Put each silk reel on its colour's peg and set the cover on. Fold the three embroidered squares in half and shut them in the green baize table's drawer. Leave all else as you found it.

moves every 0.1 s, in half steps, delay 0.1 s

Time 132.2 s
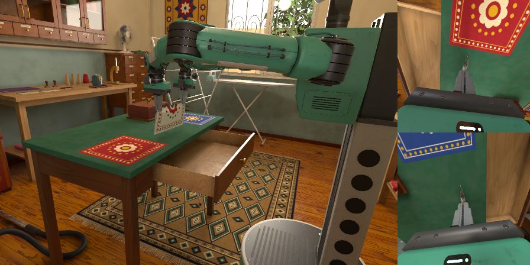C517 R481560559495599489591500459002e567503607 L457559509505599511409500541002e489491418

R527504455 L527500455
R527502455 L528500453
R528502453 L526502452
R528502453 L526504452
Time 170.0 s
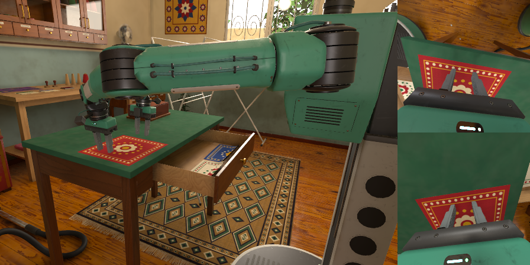C517 R437588507495599489591500459040e529518535 L413588456505599511409500541040e463511375

R504520506 L500516504
R504520504 L498516504
R504514502 L501512503501502503500
R504508502 L502506501
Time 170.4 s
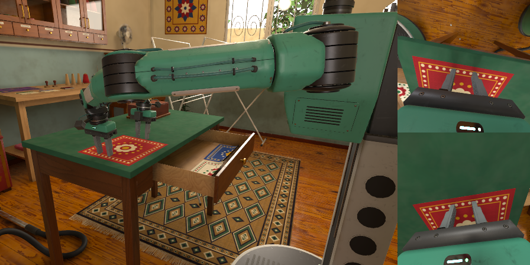C517 R437593508495599489591500458040e529520534 L413592457505599511409500541040e463513377

L501500498500500500500
hold
L502498501
hold
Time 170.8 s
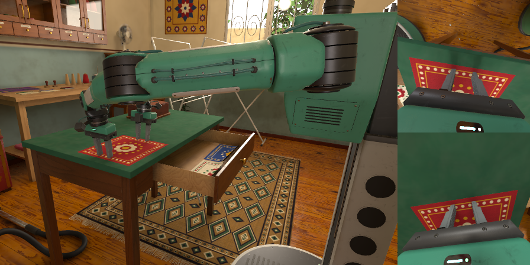C517 R437594508495599489591500458040e529520534 L413593457505599511409500542040e463514377

hold
R503500499 L504500500
R503502499 L504504500
R503504499 L502504501
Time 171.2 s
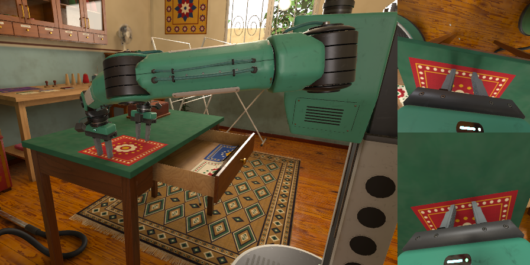C517 R437594508495599489591500458040e529520534 L413593457505599511409500542040e463514378

R503504499 L502504501
R503506499
L502506501
hold
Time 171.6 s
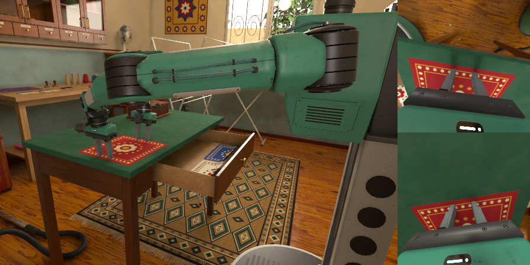C517 R437594508495599489591500458040e529521534 L413593457505599511409500542040e463514378

hold
hold
R503506499500500500493 L502506501500500500493
hold
hold
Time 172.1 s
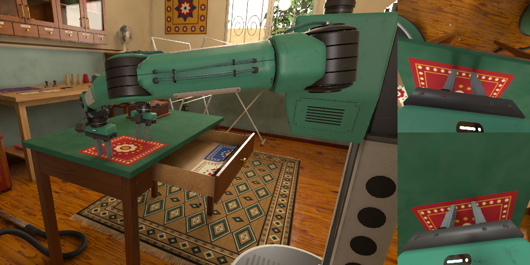C517 R437594508495599489591500458034e529521534 L413593457505599511409500542034e464514378

hold
R502504501500500500493 L504504500500500500492
hold
R503506499500500500493 L502506501500500500495
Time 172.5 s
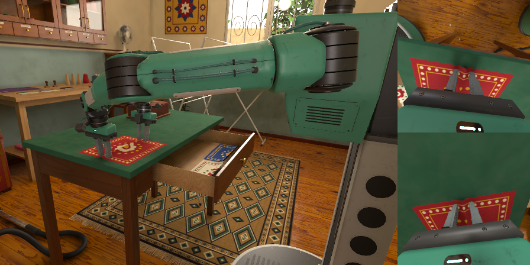C517 R437594508495599489591500458028e528521533 L413593457505599511409500542027e463514378

R503504499
R503504499499500502494 L503506499500500500492
hold
R502506501500500500493 L504504500500500500494
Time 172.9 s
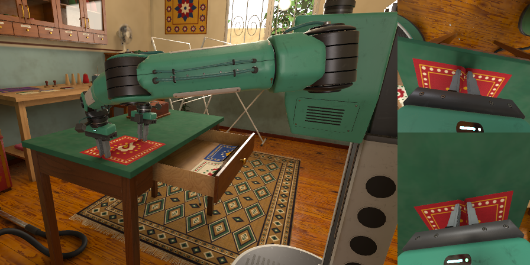C517 R437594508495599489591500458017e529521534 L413593457505599511409500542016e463514378

hold
R502506501500500500496 L503506499500500500496
R502504501
hold
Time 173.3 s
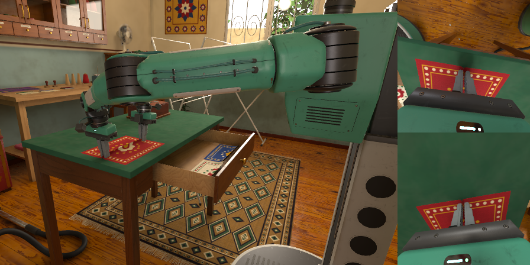C517 R437594508495599489591500458006e529521534 L413593457505599511409500542005e463514378

R502506501500498500495
hold
hold
R502504501
hold
R502506501
hold
hold
R502504501
hold
hold
R502506501
hold
hold
R502504501
hold
R502506501
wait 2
R502504501
hold
R502506501 L502508501
L502506501
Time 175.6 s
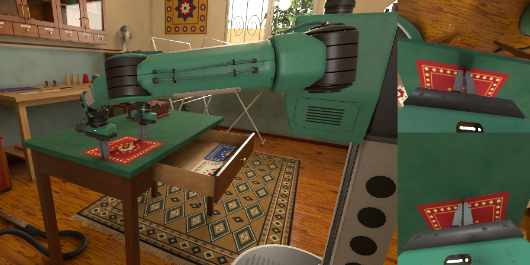C517 R437594508495599489591500459002e528521533 L413593457505599511409500542005e463514378

hold
L503506499500500500495
hold
R502504501
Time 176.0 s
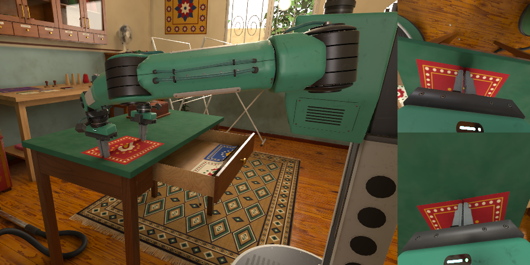C517 R437594508495599489591500459002e528521533 L413593457505599511409500541002e463514378

hold
hold
R502506501
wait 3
R502498501 L503500499
R502490501 L503492499
R503480499 L503480499
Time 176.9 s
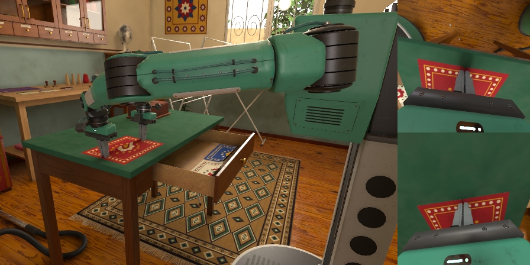C517 R437594508495599489591500459002e529520534 L412593457505599511409500541002e463514378

R505468498 L504468500
R504462500 L504462500
R504462500 L504460502
R503462499 L502460501
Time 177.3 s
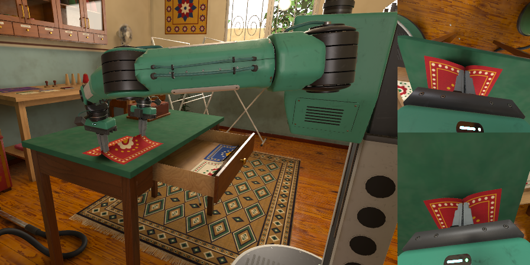C517 R437586508495599489591500459002e529517536 L413586457505599511409500541002e463510376

R502460501 L502460501
R504460500 L503460499
R504460500 L503460499
R503460499 L502460501
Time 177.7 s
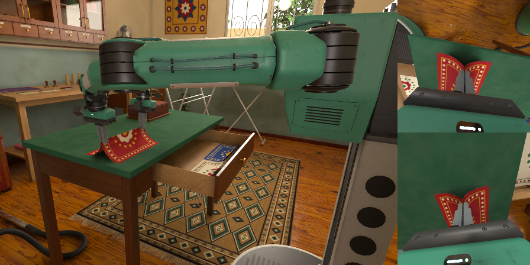C517 R437578508495599489591500459002e529512538 L413577457505599511409500541002e463506375

R503460499 L502462501
R503460499 L503462499
R502460501 L503460499
R504462500 L504460500
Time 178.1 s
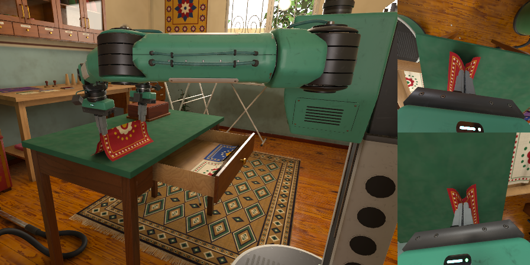C517 R437569508495599489591500459002e529508538 L413569457505599511409500541002e462502374

R504462500 L504460502
R502466501 L502464501
R502472501 L503470499
R503476499 L502478501
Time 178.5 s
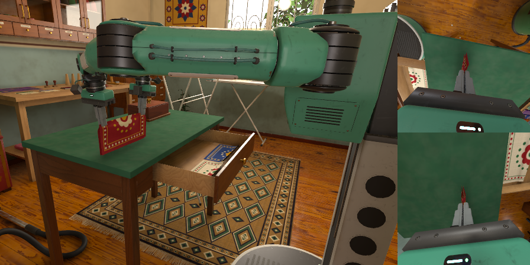C517 R437562508495599489591500459002e529504539 L413562457505599511409500541002e462498373

R503482499 L502482501
R504490500
R504496500
hold
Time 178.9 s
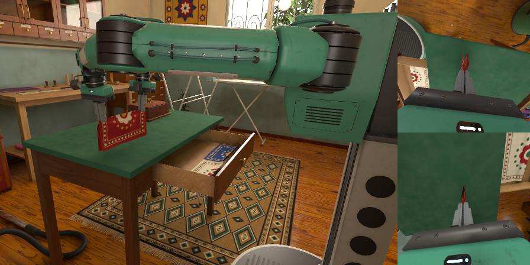C517 R437560508495599489591500459002e529503539 L413559457505599511409500541002e462497374

hold
hold
hold
R510498503 L510496503
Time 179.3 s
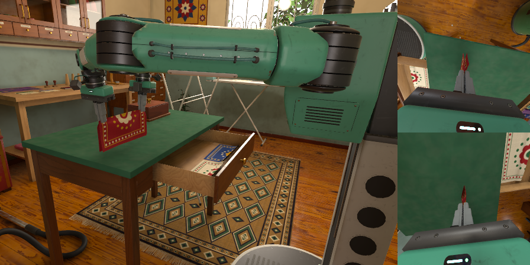C517 R437560508495599489591500459002e529503539 L413560457505599511409500541002e462497374

R517498506 L518496504
R526498511 L527496509
R537498511 L539498512
R546498516 L546498516
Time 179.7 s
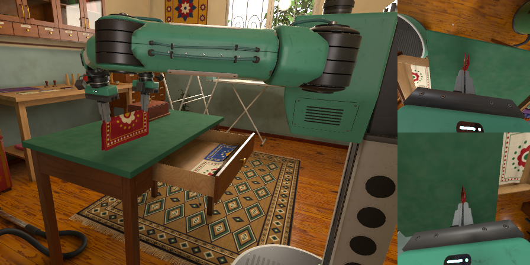C517 R442560509495599489591500459002e533503545 L418559459505599511409500541002e462497372

R551496519 L550496516
R553496519 L552496517
R554498518 L554496518e501490503
R552498517 L554496518e501494503
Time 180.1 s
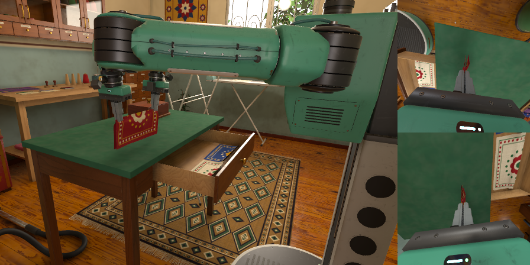C517 R453560514495599489591500459002e542503555 L429559463504599511409500541002e462495371

R552498517 L554496518e500500504
R551498519 L552498517e500500509
R551498519 L551496519e501500507
R552498517 L551496519e500498513
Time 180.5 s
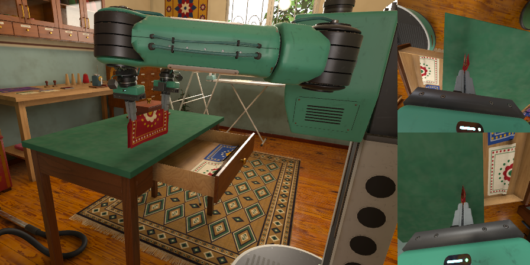C517 R464560518495599489591500459002e551503564 L440559467504599511409499541002e462495371

R552496517 L552496517
R552498517 L555498516
R552498517 L554498518
R552498517 L552496517
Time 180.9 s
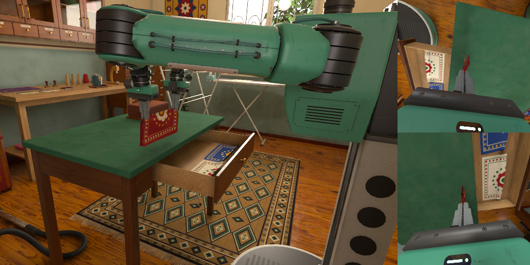C517 R476560522495599489591500459002e560503571 L452559471504599511409499541002e463493373

R551498519 L552496517
R551496519 L552498517
R552496517 L552498517
R552498517 L552498517
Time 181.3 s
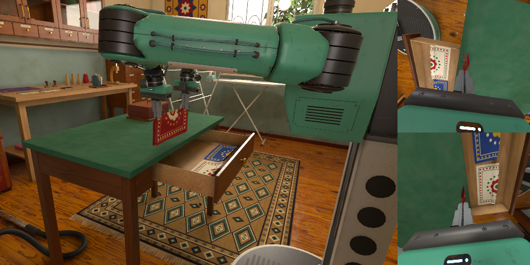C517 R487559526495599489591500459002e571503576 L463559475504599511409500541002e463493377

R550502516 L550500516
R547512514 L547510514
R539524512 L540524513
R523538507 L525538508
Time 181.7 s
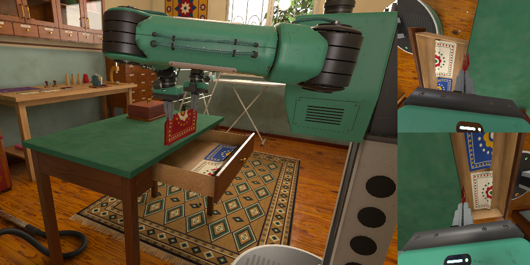C517 R497562529495599489591500459002e580504580 L473561479504599511409499541002e463494381

R511548505 L510548503
R502550501e496514498 L503552499
R498552499 L498550499e500526509
R496550498e493510496 L498550499e501524507
